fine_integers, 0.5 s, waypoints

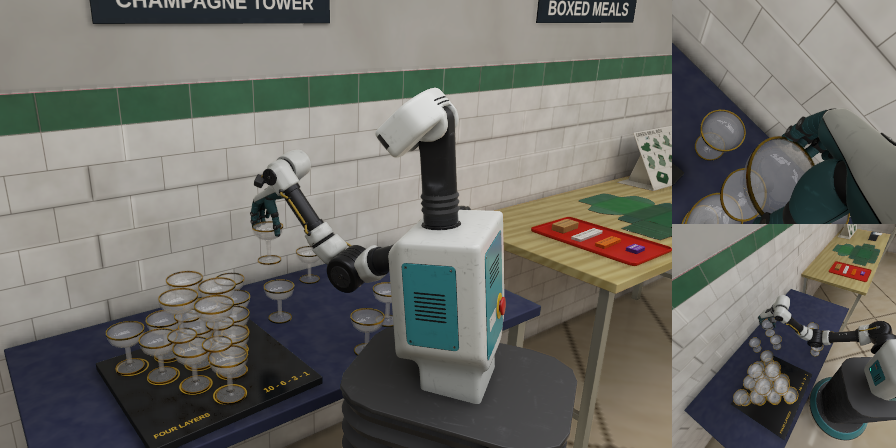R 623 -356 276, 0 0 -100, 95 -32 0, 79, tips 15 2 126, 21 95 126, 4 97 125, -12 94 122, -27 95 107. Base. Camera -218 940 825, 41 -85 -33, -90 -43 0
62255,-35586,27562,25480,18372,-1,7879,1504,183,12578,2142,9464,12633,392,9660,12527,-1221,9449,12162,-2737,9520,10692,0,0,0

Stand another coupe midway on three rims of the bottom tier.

62364,-35390,27655,25474,18374,-5,6427,1599,3283,12499,2005,7453,12710,454,8453,12442,-1223,9401,12166,-2735,9524,10710,-1776,-2321,653
